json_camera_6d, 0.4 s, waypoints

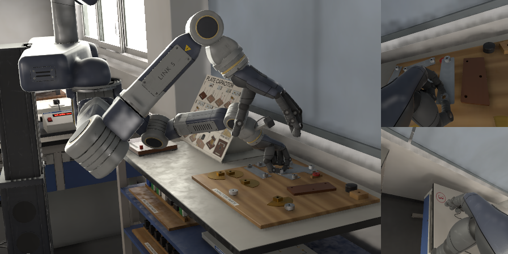R 150 6 1165, 5 97 24, 100 -4 -5, 96, tips 15 -12 123, 21 106 124, 4 106 125, -13 107 122, -28 104 102. L 284 145 1827, 25 97 0, -75 19 -64, 4, tips 18 -32 106, 19 -60 109, 6 -43 64, -10 -41 57, -21 -40 52. Base. Camera 651, -5 -97 -24
{"right": {"position": [0.150, 0.006, 1.165], "rotation": [0.041, -0.240, 0.970, 0.998, -0.036, -0.051], "gripper": 0.096, "thumb": [0.015, -0.012, 0.123], "index": [0.021, 0.106, 0.124], "middle": [0.004, 0.106, 0.125], "ring": [-0.013, 0.107, 0.122], "little": [-0.028, 0.104, 0.102]}, "left": {"position": [0.284, 0.145, 1.827], "rotation": [0.618, -0.155, -0.771, -0.746, 0.194, -0.637], "gripper": 0.004, "thumb": [0.018, -0.032, 0.106], "index": [0.019, -0.060, 0.109], "middle": [0.006, -0.043, 0.064], "ring": [-0.010, -0.041, 0.057], "little": [-0.021, -0.040, 0.052]}, "base": [0.000, 0.000, 0.000]}

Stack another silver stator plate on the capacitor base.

{"right": {"position": [0.150, 0.006, 1.165], "rotation": [0.041, -0.239, 0.970, 0.998, -0.036, -0.051], "gripper": 0.096, "thumb": [0.015, -0.012, 0.123], "index": [0.021, 0.106, 0.124], "middle": [0.004, 0.106, 0.125], "ring": [-0.013, 0.107, 0.122], "little": [-0.028, 0.104, 0.102]}, "left": {"position": [0.280, 0.053, 1.804], "rotation": [0.617, -0.154, -0.772, -0.747, 0.192, -0.636], "gripper": 0.000, "thumb": [0.018, -0.039, 0.103], "index": [0.020, -0.051, 0.104], "middle": [0.006, -0.044, 0.063], "ring": [-0.011, -0.042, 0.056], "little": [-0.022, -0.041, 0.051]}, "base": [0.000, 0.000, 0.000]}
